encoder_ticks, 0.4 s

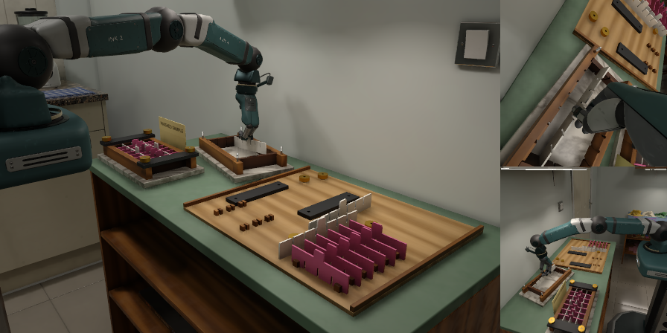R joints -17 77 34 79 126, 700 216 895, 6 53 -85, -35 -78 -51, 0, tips 35 60 114, 19 42 117, 5 40 110. Torso joints 703. Base. Camera -95 -826 1254, 58 74 -33, 78 -62 -1
1854,2928,2431,2943,3478,0,35,60,114,19,42,117,5,40,110,703,0,0,2048

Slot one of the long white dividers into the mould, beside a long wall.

1853,2940,2411,2954,3479,0,31,64,112,20,41,116,5,40,110,703,0,0,2048
